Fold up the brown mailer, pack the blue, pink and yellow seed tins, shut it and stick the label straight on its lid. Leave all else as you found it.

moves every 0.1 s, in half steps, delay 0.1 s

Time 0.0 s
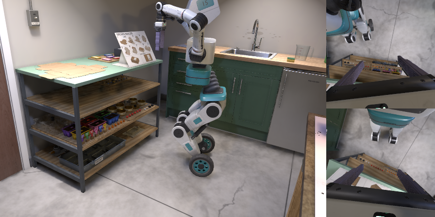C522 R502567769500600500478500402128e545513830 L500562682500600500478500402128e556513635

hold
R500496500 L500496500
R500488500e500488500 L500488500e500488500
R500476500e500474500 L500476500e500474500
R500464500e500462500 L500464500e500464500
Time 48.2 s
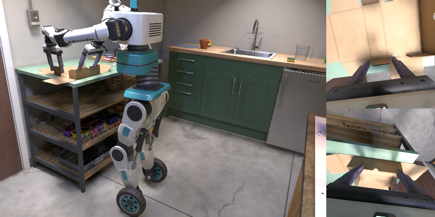C522 R380596663458588524450500413128e420499710 L329606665507599512587500450086e370542597

hold
hold
L504502495
L510502490
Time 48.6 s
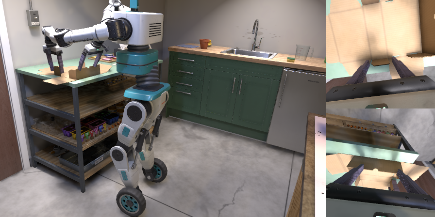C522 R380596663458588524450500413128e420499710 L329606665507599512587500450086e370542597

L510502493
L505500496
L508490497499500496500
L511480494500500493496
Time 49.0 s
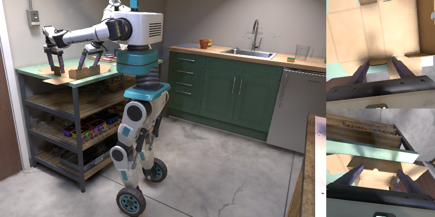C522 R380596663458588524450500413128e420499710 L331606663506599512587501450086e369543594

L514474492500500490500e501500494
L519474488500500490500e497500492
L525478486500500490500
L531480481500500490500
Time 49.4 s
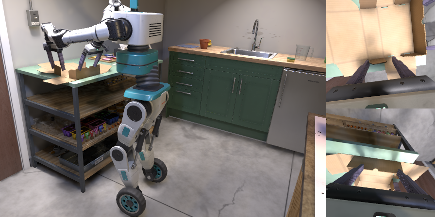C522 R380596663458588524450500413128e420499710 L333600662510599513587497450083e368542592

L537484479500500490500
L540494477500500490500
L542504476501502492500
L545510473501502492500
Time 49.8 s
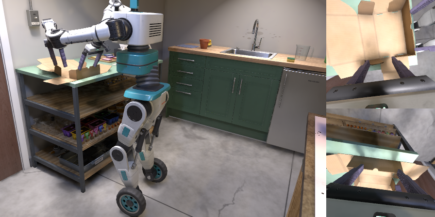C522 R380596663458588523451499413128e420499711 L338594659512598516587497451083e367542585

L545518473502500493500
L543526474502500493500
L542532476501502494500
L536536478501502494500
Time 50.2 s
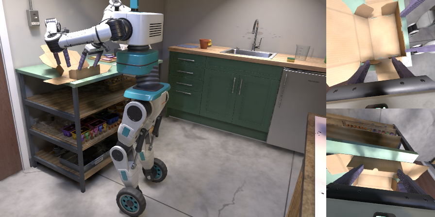C522 R380596663458588523451499413128e420499711 L346593655510597522587502451083e367546573

L522542486
L510544493496500491487
hold
R497514502 L505542496
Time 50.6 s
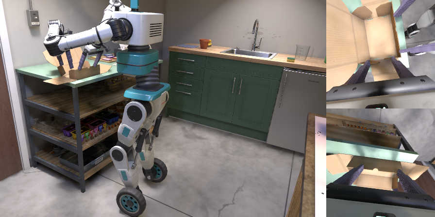C522 R380596663458587523451499413128e420499711 L350594652508596526587506450081e369549567

hold
hold
hold
L504536499491498489486
L507536500490498487482
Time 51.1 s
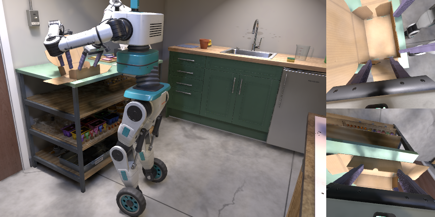C522 R380596663458587523451499413128e420499711 L350594652508596526587506450068e369549567

L510530497492498486500
L512528496492498486500
L512528496493498488500
L512526496493500490500
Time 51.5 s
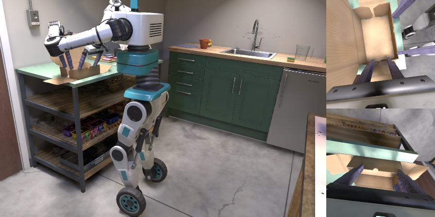C522 R380596663458588523451499413128e420499711 L353596652514596522587499451049e369550569

L505524496494500492500
L503522498
hold
hold
